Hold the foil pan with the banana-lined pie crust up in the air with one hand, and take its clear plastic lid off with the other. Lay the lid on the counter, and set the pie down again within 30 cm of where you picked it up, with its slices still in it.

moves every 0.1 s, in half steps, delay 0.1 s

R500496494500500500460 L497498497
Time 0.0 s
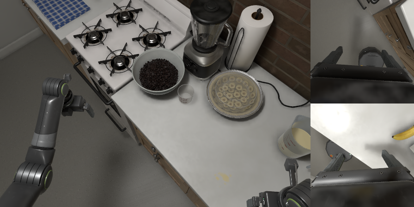C563 R570692259500600500600500492110e596611196 L404717349500600500600500492110e391682279

R501498502504502501460
R502500514509508504460
R501504529517514508500
R503508545524518512460
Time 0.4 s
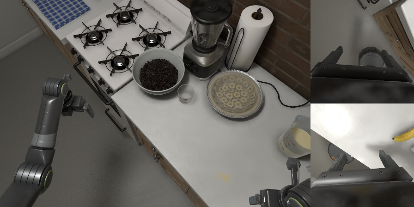C563 R570692262498600505599503488087e597612195 L404717349500600500600500492110e391682279

R507508552526520514460
R508506556525522516460 L499500498
R508506554525522516500
R508508554525522516500
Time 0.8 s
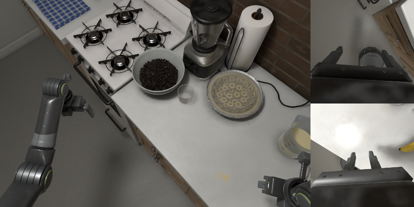C563 R572695275489596524595518475030e598622193 L404718349500600500600500492110e391682279

R508508554525524516500
R508506554525524516500
R509506551523524517500
R509506551523522517500
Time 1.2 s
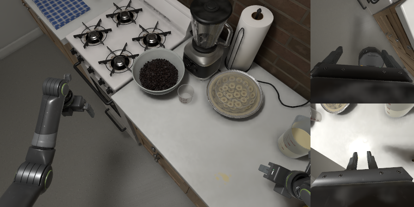C563 R574697287483588544586535463026e597636191 L405718349500600500600500492110e391682279

R509508551524522519500 L498498499
R511508551524524519500
R511510549522524519500
R508510547520524520500
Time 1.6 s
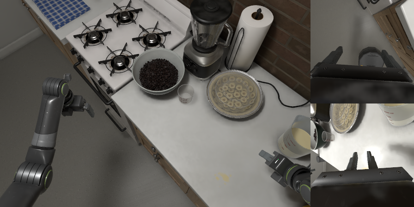C563 R577699299481577561573553456026e595650192 L404717349500600500600500492110e391682279

R506514548520524520500
R506514548520524520500
R504518547518524522500
R502518545518522522500
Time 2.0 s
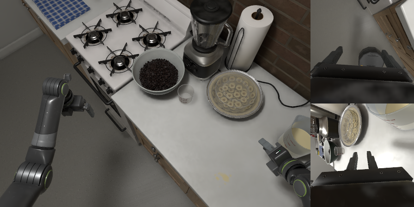C563 R579703310482564575554570454026e589665195 L404717349500600500600500492110e391682279

R499522544518522522500
R495524545517524525500
R489528544517524525500
R485530545515522525500
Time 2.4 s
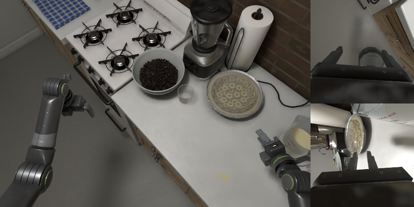C563 R579709321485550585532584456026e581679200 L404717349500600500600500492110e391682279

R481530544515520525500
R476532542512520524500
R476528533509516520500
R481518522508512514500
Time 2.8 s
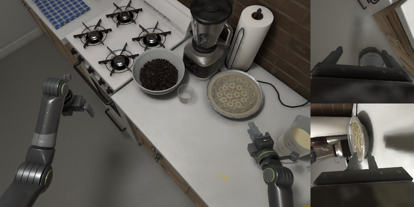C563 R575716331491539592509592462026e570691207 L404718349500600500600500492110e391682279

R488508509504506507500
hold
hold
hold
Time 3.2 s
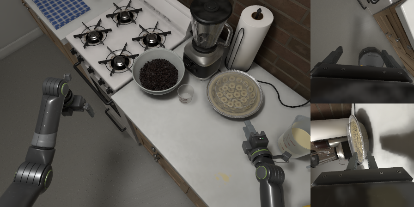C563 R573719333492536593503593464026e565695210 L404717349500600500600500492110e391682279

hold
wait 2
R497494497
hold
hold
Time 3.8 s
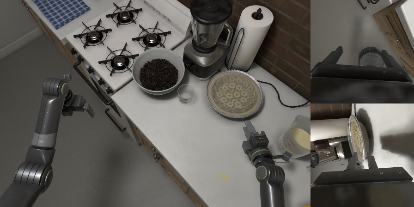C563 R573718333492536593503593464026e565695210 L404718349500600500600500492110e391682279

hold
R493512520
R488524542
R487520551
R491512546
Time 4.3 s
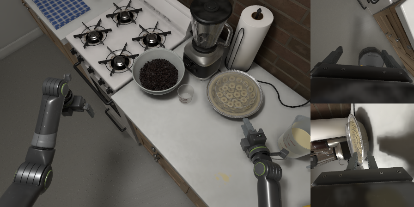C563 R572721338492536593503593464026e562696215 L404717349500600500600500492110e391682279

R495504535
R495500522
R497496511
hold
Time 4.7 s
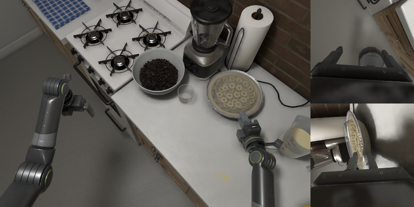C563 R571723347492536593503593464026e559696224 L404718349500600500600500492110e391682279

R497496497
R498498494
hold
hold
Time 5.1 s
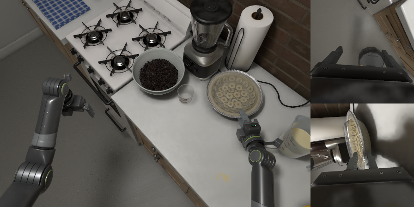C563 R571723347492536593503593464026e559696224 L404718349500600500600500492110e391682279

hold
R496498499500500500474
R494498502
R496498501
hold
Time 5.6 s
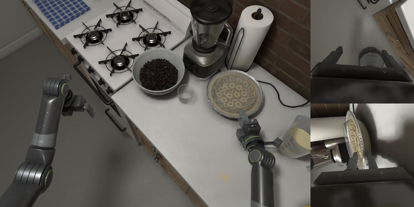C563 R571724347492536593503593464025e559696224 L404717349500600500600500492110e391682279

hold
hold
hold
hold
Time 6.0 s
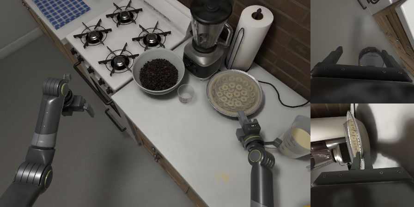C563 R571723347492535594503594466010e558696225 L404717349500600500600500492110e391682279

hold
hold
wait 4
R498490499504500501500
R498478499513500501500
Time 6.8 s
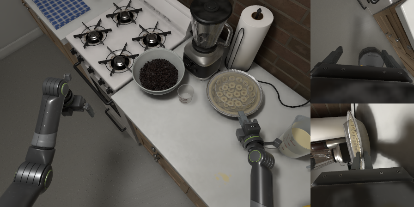C563 R571723347492534594503594466010e558697224 L404717349500600500600500492110e391682279

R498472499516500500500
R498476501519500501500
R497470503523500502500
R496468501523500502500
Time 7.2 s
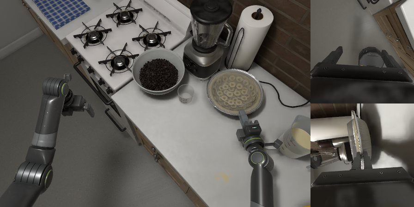C563 R571720348492524597502597476008e558697223 L405718349500600500600500492110e391682279

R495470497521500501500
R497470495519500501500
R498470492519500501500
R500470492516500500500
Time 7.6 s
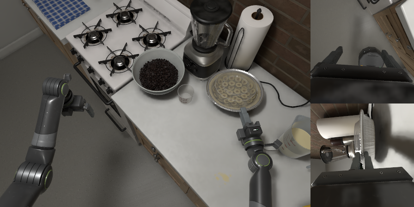C563 R571714348492508599500600492012e557698223 L404717349500600500600500492110e391682279

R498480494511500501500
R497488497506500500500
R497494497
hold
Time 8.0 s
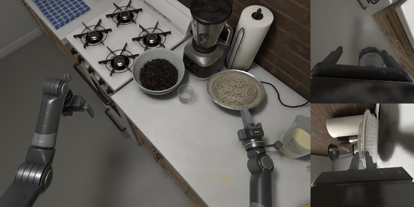C563 R571710347492500600500600500017e557698222 L405717349500600500600500492110e391682279

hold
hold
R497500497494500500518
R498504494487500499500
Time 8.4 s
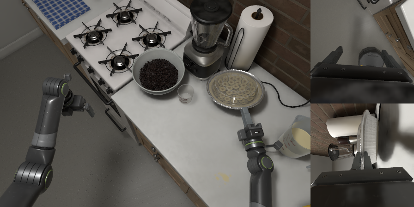C563 R571710347492500600500600500008e557698222 L405718349500600500600500492110e391682279

R498508494485500498500
R498514492483500498500
R498520492481500499500
R498522492481500497500
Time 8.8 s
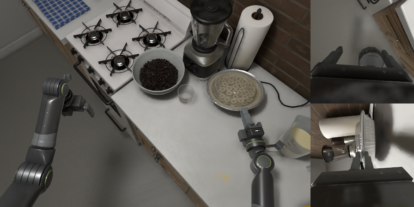C563 R571713346492512599501599488019e559697221 L405717349500600500600500492110e391682279

R497522495481500497500
R497520495481500499500
R499518496485502498500
R499516496487502497500
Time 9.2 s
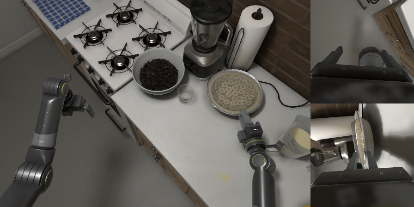C563 R571719345492526596502596474026e559697221 L404718349500600500600500492110e391682279

R497516497487500499500
R498514501492500500500
R497510505496500499500
R496504509
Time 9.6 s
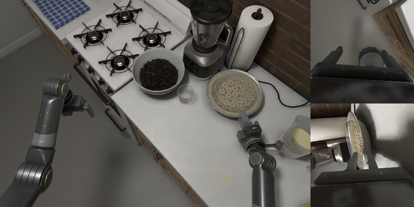C563 R572723345493535593503594465026e559697222 L404717349500600500600500492110e391682279

R496500509
R495498505
hold
hold
